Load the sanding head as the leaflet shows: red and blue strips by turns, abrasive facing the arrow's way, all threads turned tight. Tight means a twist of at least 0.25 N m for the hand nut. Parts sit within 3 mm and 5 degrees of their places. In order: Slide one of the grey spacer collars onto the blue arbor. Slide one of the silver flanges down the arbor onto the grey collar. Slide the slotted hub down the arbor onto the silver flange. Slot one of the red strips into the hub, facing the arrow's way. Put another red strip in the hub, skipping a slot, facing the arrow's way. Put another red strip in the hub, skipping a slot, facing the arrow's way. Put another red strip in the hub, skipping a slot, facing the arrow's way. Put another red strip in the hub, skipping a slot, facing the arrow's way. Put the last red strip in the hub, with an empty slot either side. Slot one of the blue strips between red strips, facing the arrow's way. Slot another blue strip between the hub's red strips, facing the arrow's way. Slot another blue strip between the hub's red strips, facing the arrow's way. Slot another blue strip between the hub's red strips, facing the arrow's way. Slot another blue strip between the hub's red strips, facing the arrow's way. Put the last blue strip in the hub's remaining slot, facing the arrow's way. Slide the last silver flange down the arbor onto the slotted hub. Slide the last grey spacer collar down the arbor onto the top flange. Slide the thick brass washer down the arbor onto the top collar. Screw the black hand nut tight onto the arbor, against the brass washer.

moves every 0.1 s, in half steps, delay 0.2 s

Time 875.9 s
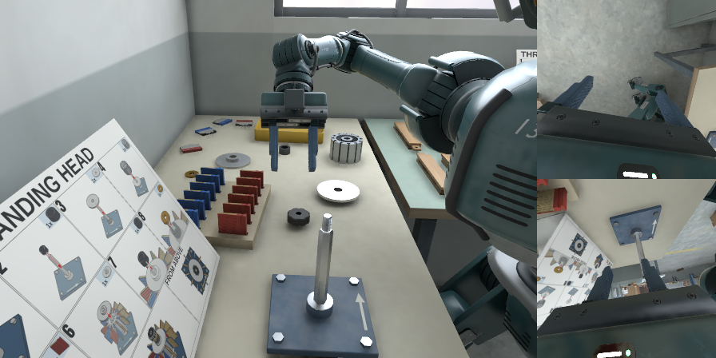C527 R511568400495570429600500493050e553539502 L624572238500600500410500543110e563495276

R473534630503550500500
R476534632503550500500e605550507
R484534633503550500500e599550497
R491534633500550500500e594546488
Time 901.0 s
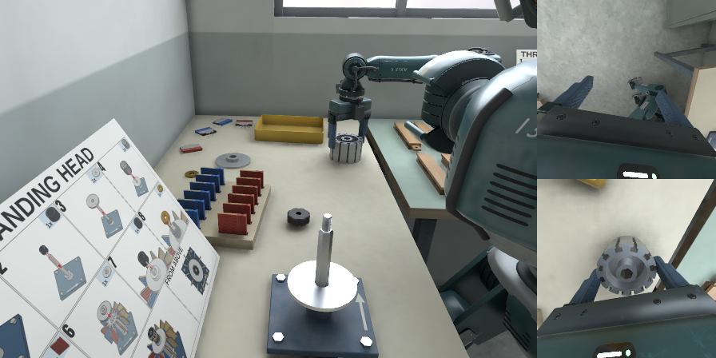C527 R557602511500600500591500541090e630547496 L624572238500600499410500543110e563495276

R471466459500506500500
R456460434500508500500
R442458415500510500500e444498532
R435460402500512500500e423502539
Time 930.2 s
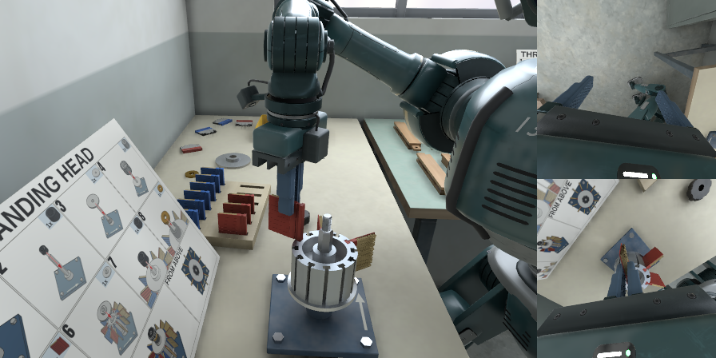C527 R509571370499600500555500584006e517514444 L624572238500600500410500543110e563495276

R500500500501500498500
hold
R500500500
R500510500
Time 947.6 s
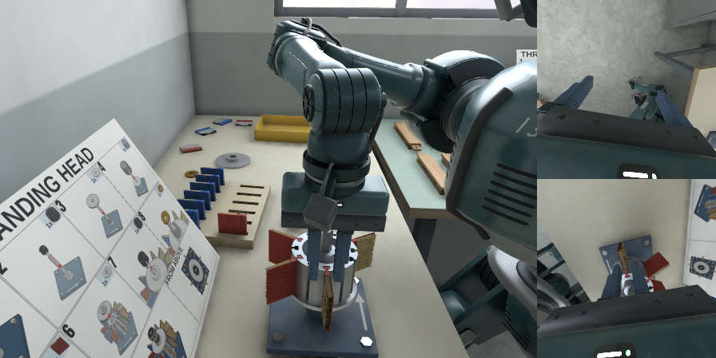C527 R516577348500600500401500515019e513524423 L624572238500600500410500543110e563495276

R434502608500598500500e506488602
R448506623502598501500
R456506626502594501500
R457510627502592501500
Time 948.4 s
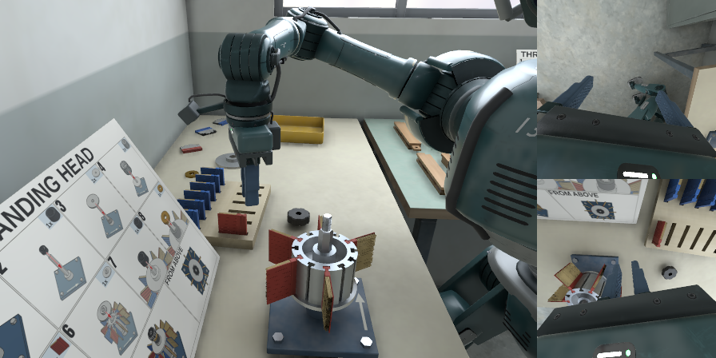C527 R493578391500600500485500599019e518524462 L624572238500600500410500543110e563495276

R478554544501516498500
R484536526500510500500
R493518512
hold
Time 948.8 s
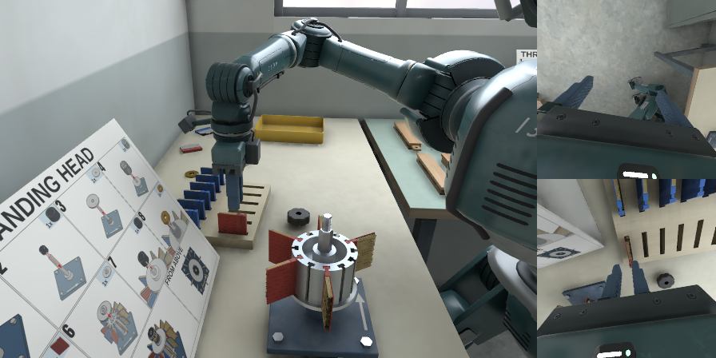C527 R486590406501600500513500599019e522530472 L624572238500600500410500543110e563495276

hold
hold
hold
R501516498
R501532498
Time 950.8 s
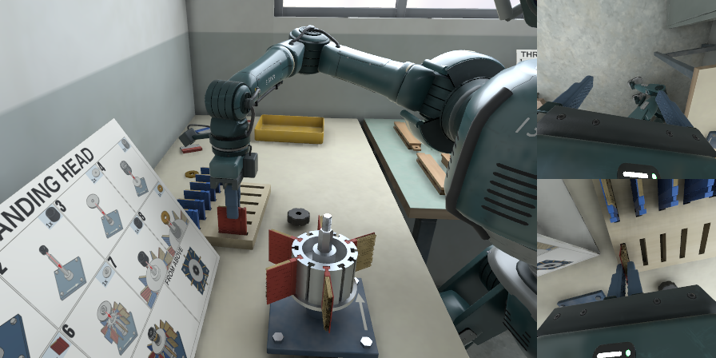C527 R485593408500600500515500599006e522532473 L624572238500600499410500543110e563495276

R521408473501536498500
R539422454503564500500
R553446440502590501500e502448466
R561460436500600500500e504446463
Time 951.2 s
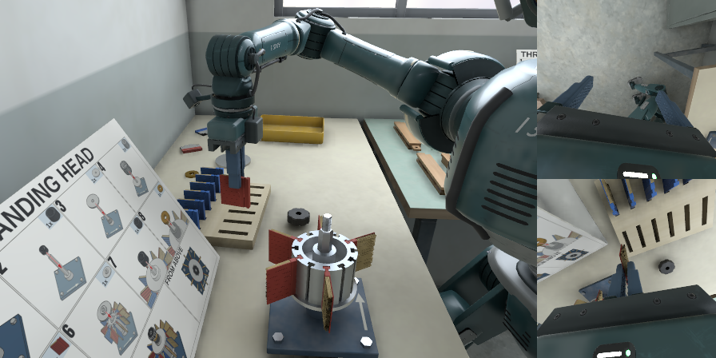C527 R490575402500600500543500590006e523522469 L624572238500600499410500543110e563495276

R561464439500602500500e507448462
R564470446499602502500e512452463
R567478451499602502500e516452467
R569488458500604500500e519452469
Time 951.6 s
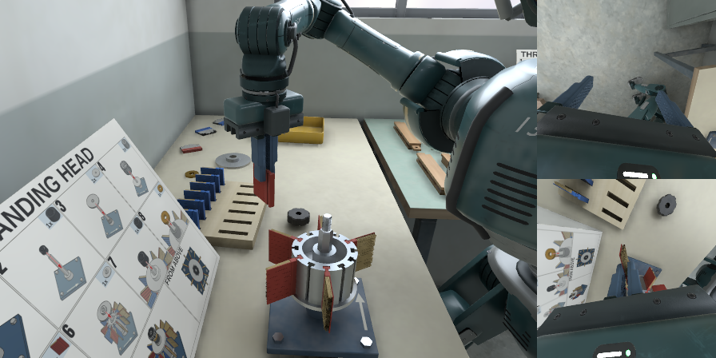C527 R502568390500600501590500544006e524513462 L624572238500600499410500543110e563495276

R571494465500602500500e524450470
R573498469500602500500e531448471
R573498469499602502500e536448467
R572500468499604502500e540446463
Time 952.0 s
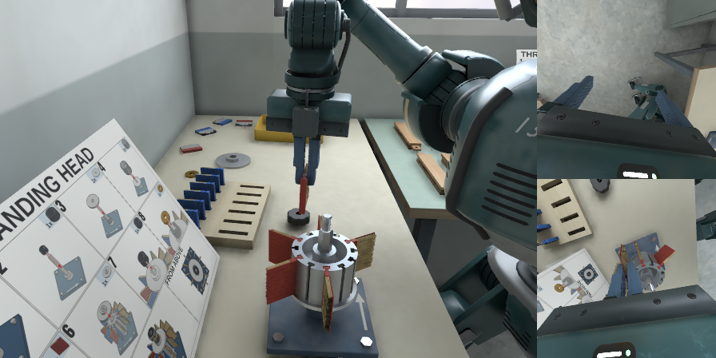C527 R518566382500600501595500469006e528502455 L624572238500600499410500543110e563495276

R567500464500604500500e545446454
R555500454500602500500e546448439
R542500444500602500500e547454428
R521500435500602500500e545462421
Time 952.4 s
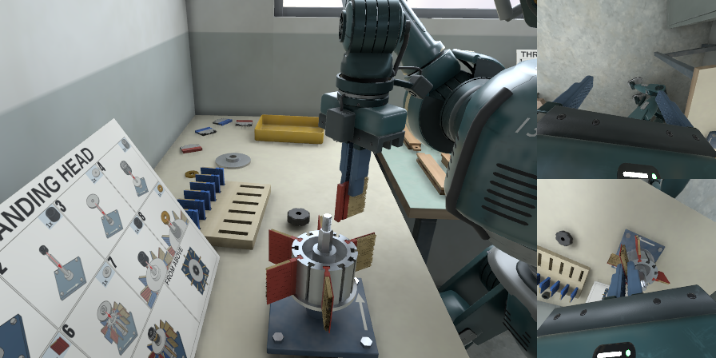C527 R534566372500600501537501407006e540487442 L624572238500600499410500543110e563495276

R502504433499598502500
R486506440499584502500
R479506453499570502500
R481512469499546502500
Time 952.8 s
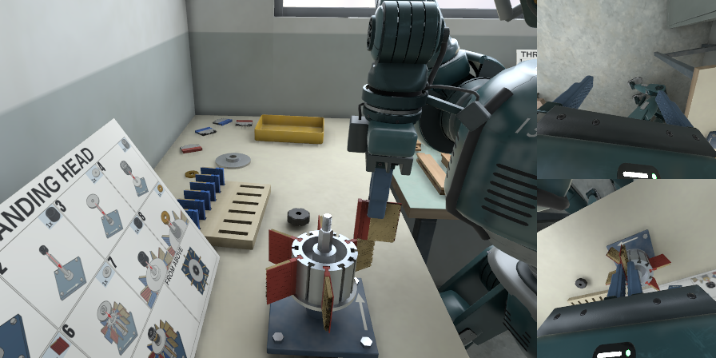C527 R537567360500600501472501404006e547481429 L624572238500600499410500543110e563495276

R490516484499524502500
R497510495500510500500
R498502499
hold
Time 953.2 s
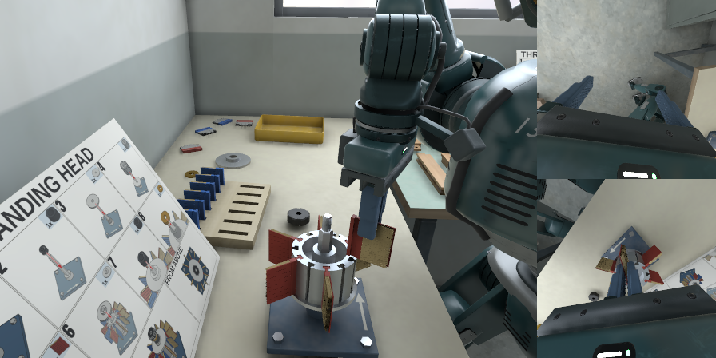C527 R534569354500600500445500417006e550481419 L624572238500600499410500543110e563495276

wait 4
R501502498
R504506498
R506508499498498499500
R503508500
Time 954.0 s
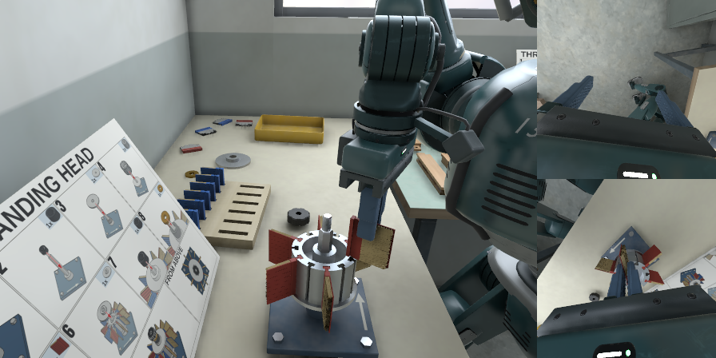C527 R534569354500600501445500417006e550481418 L624572238500600499410500543110e563495276

R500508500
R500510500
hold
R500504500
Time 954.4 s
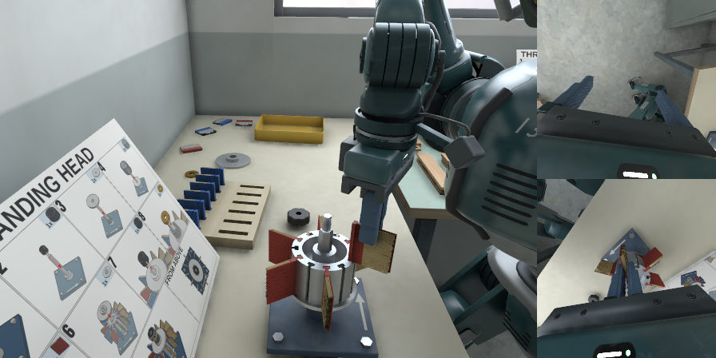C527 R534571354501600500445500416006e549482418 L624572238500600499410500543110e563495276

hold
hold
hold
R500516500500498500500
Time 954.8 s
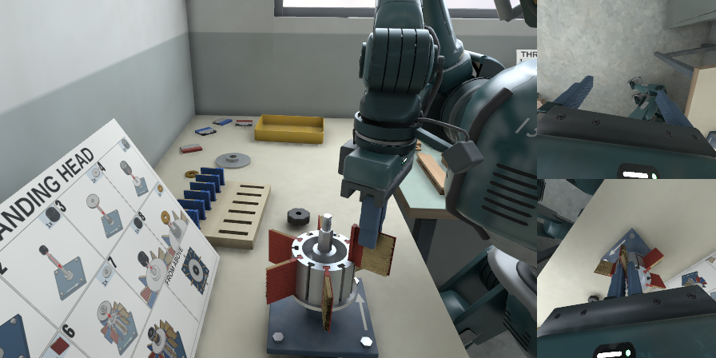C527 R534572354500600500445500416006e549482418 L624572238500600499410500543110e563495276

R502536501
R502550501500498500500
R500552500499498502500
R502542501
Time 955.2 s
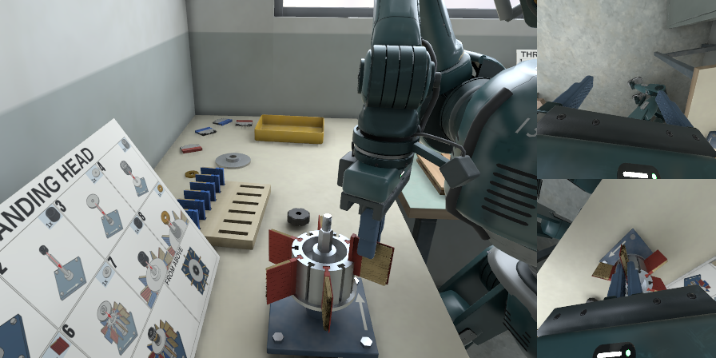C527 R534577354500600500446500416006e548483416 L624572238500600499410500543110e563495276

R502528501500500500513
R500514500
hold
hold
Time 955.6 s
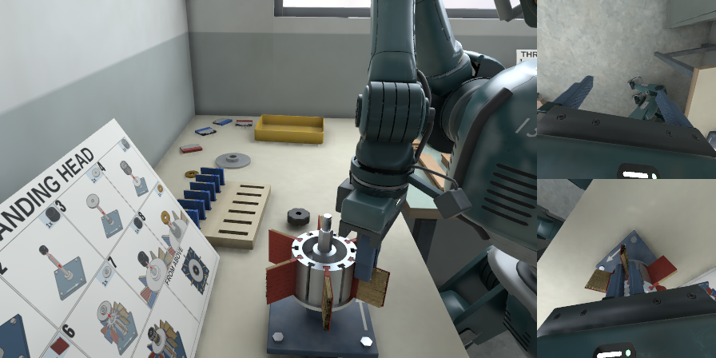C527 R535586354500600500447500415014e546485412 L624572238500600499410500543110e563495276

R500496500
R500482500
R502464504500496500500
R508452522500480500500
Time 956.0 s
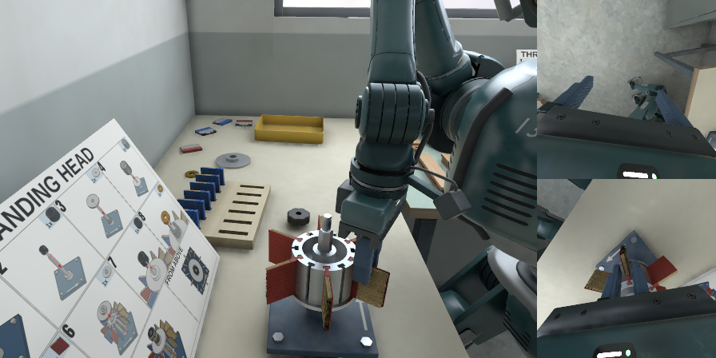C527 R534585354500600500447500415019e546485412 L624572238500600500410500543110e563495276

R512450546500458500500
R507466575501430498500
R494486595501408498500
R463500598501398498500
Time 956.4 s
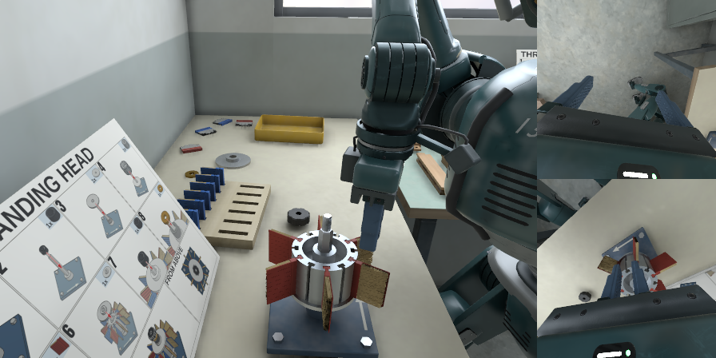C527 R536575361499600500468499405019e547482422 L624572238500600500410500543110e563495276

R435504594501396498500e452554615
R421506593501394498500e461562610
R416506592500394500500e472568603
R416506592500396500500e482570593
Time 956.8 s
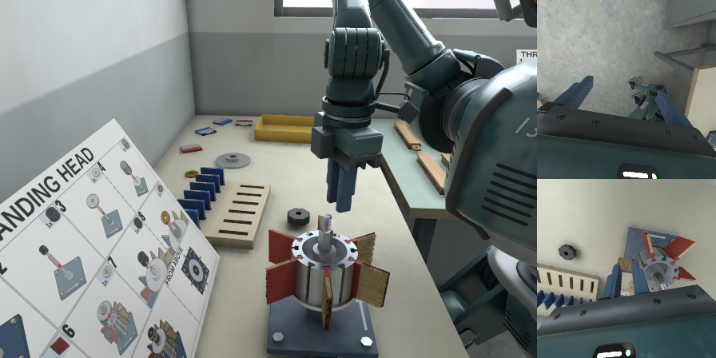C527 R526575382500600499543499410019e538490448 L624572238500600500410500543110e563495276

R418504590501396498500e491568582
R420504587503396500500e489582578
R421504586500398500500e484604572
R420506584500404500500e488602557
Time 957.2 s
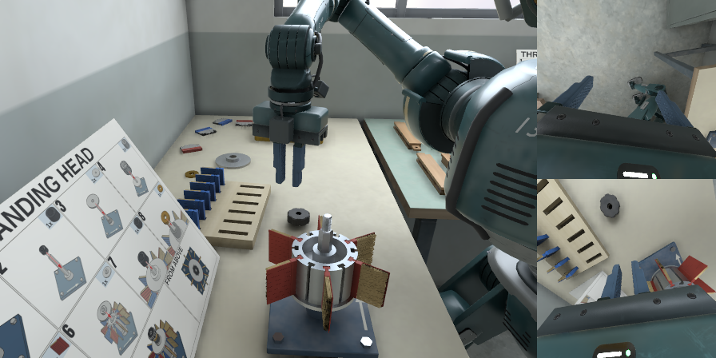C527 R508575402501600499595499468019e534505469 L624572238500600500410500543110e563495276

R421506586500404500500
R424504583500404500500
R425504581502404501500
R424514583502406501500
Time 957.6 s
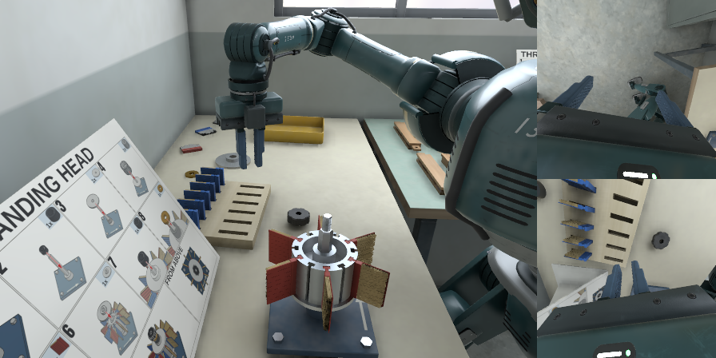C527 R491576421501600499591500541019e532525482 L624572238500600500410500543110e563495276

R424530585500408500500
R433548577500418500500
R449562564500438500500
R463560547502458501500
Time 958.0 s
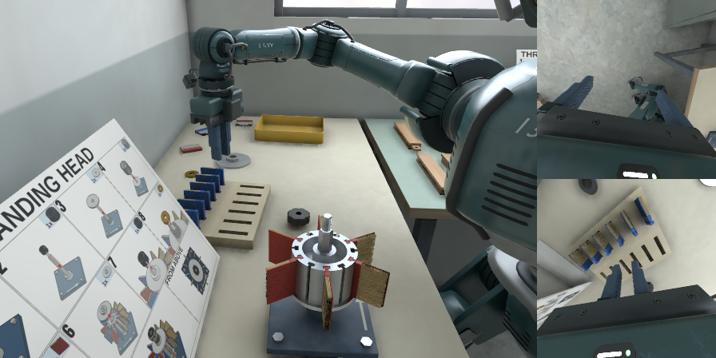C527 R475581439501600500544500590019e533531486 L624572238500600500410500543110e563495276

R476546530500472503500
R488526516499484502500
R495510506
hold
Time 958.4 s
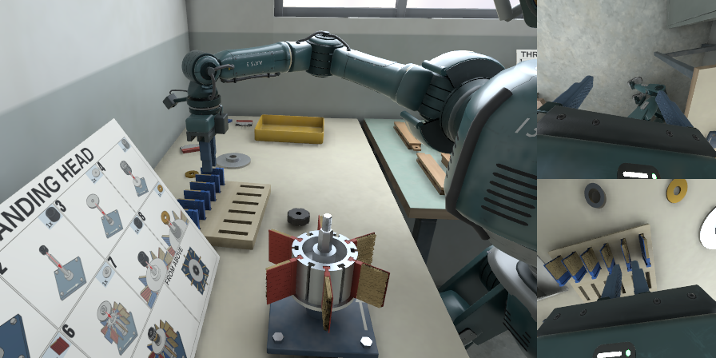C527 R468592449500600500516500599019e532537487 L624572238500600500410500543110e563495276

hold
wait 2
R498516499
R497532498
R498536499
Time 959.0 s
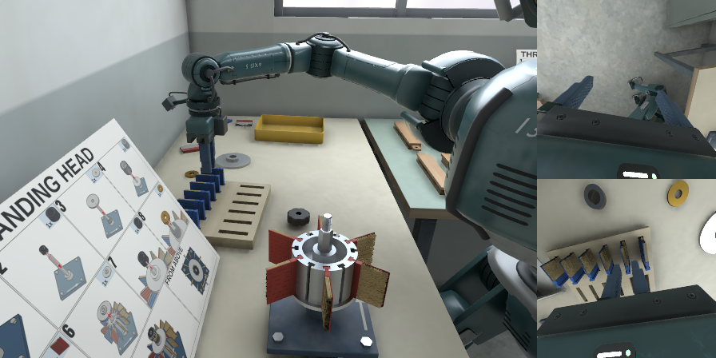C527 R467593449500600499515501599019e532538487 L624572238500600500410500543110e563495276

R500530500502500501481
R500516500
R500504500
hold
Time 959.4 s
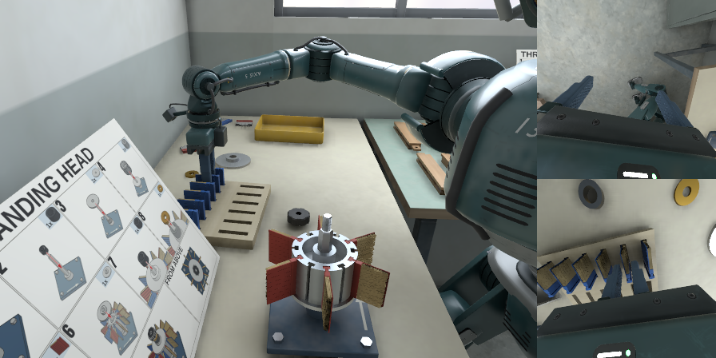C527 R467600449500600500515500599014e531540487 L624572238500600499410500543110e563495276

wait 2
R500498500
R500484500
R500466500
R500448500
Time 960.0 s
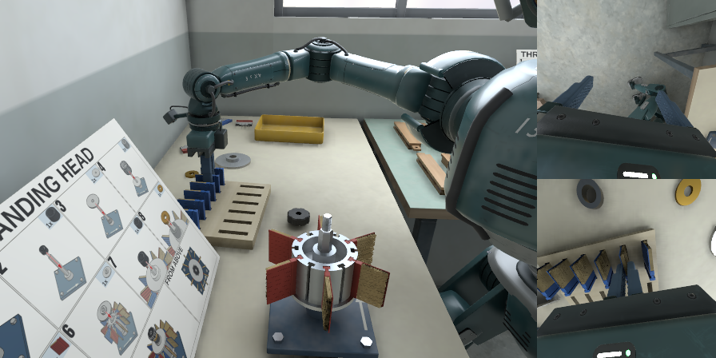C527 R467600449500600500515500599006e532540487 L624572238500600499410500543110e563495276

R502432497500504500500
R510414485500518500500e501462493
R522406469501538498500
R541420446501564498500e505458491
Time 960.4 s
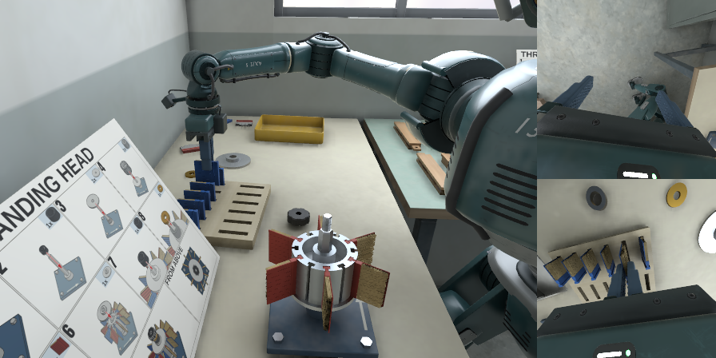C527 R467589449499600500516500599006e532537487 L624572238500600499410500543110e563495276

R557444428500586500500e506460492
R566458420500594500500e505466491
R569466417500596500500e502470488
R573476415500594500500e497468482
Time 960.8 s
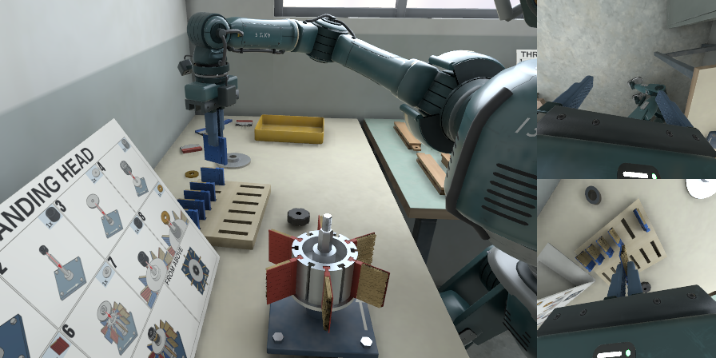C527 R478571435500600501565500576006e533526484 L624572238500600499410500543110e563495276

R575484412498590499500e495466478
R580492410497590500500e492466471
R584498408499590502500e492460463
R586500405500592500500e489454453
